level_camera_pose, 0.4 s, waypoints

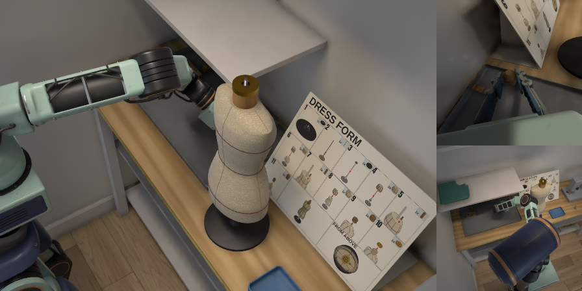R 121 1116 989, 74 59 -31, -39 0 -92, 31. Base. Camera 1168, 1 75 66, 100 -1 0
R530779497574559469461500408031 B500500500

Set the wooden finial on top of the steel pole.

R510754485577558472464503407000
